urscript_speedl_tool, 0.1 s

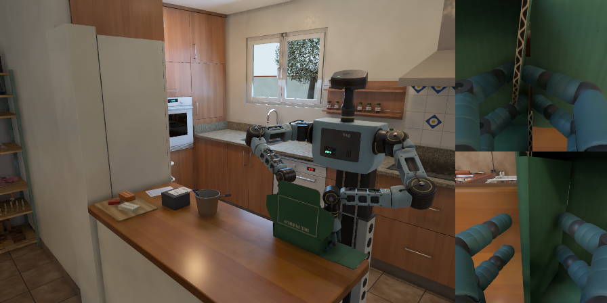R 257 641 1296, 0 100 0, 70 0 -71, 41, tips 18 -25 131, 19 32 132, -19 32 132, -19 -26 131. L 407 670 1136, 0 100 0, 69 1 -72, 0, tips 18 -3 122, 19 -17 129, -19 -8 128, -19 7 128. Base. Camera 1627, 0 23 97, 100 1 0

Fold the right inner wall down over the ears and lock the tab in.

speedl(in_tool([-0.004, -0.004, -0.089, 0.00, 0.00, 0.00]), a=5) # right
rq_move(171) # right
set_thumb([0.000, -0.011, 0.000]) # right
set_index([0.000, 0.000, 0.000]) # right
set_middle([0.000, 0.000, 0.000]) # right
set_ring([0.000, 0.000, 0.000]) # right
speedl(in_tool([0.000, 0.000, 0.000, 0.00, 0.00, 0.00]), a=5) # left
rq_move(255) # left
set_thumb([0.000, 0.000, 0.000]) # left
set_index([0.000, 0.000, 0.000]) # left
set_middle([0.000, 0.000, 0.000]) # left
set_ring([0.000, 0.000, 0.000]) # left
set_base([0.000, 0.000, 0.00])
